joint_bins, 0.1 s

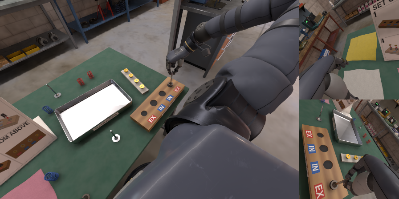R joints 25 121 -63 108 -19 41 88, 316 -502 133, 0 0 -100, 71 71 0, 0, tips 15 38 124, 16 55 126, 6 45 65, -10 42 57, -22 41 52. L joints 76 112 -69 119 73 -68 47, 370 560 241, 0 0 -100, -82 -57 0, 96, tips 15 12 123, 21 -106 124, 4 -106 125, -13 -107 122, -28 -104 102. Torso joints 724. Base. Head -50 55. Camera 96 -55 574, 37 -44 -82, -77 -64 0

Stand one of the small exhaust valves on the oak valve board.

128 128 128 128 128 128 128 0 128 128 128 128 128 128 128 128 128 128 128 128 128 128 128 128 128 128 128 128 128 128 255 128 128 128 128 128 128 128 128 128 128 128 128 128 128 128 128 128 128 128 128 128
